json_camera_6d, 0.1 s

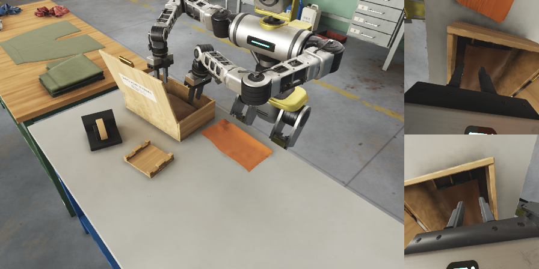R -181 -239 1317, -3 82 57, 67 -41 62, 34. L -32 -151 1216, -19 71 68, -67 41 -62, 34. Base. Camera 780, 0 -76 -66
{"right": {"position": [-0.181, -0.239, 1.317], "rotation": [-0.740, -0.400, 0.541, 0.672, -0.409, 0.617], "gripper": 0.034}, "left": {"position": [-0.032, -0.151, 1.216], "rotation": [0.716, 0.573, -0.398, -0.671, 0.411, -0.617], "gripper": 0.034}, "base": [0.000, 0.000, 0.000]}

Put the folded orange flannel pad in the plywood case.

{"right": {"position": [-0.182, -0.257, 1.298], "rotation": [-0.735, -0.401, 0.547, 0.678, -0.420, 0.603], "gripper": 0.034}, "left": {"position": [-0.034, -0.169, 1.196], "rotation": [0.719, 0.570, -0.398, -0.672, 0.425, -0.607], "gripper": 0.034}, "base": [0.000, 0.000, 0.000]}
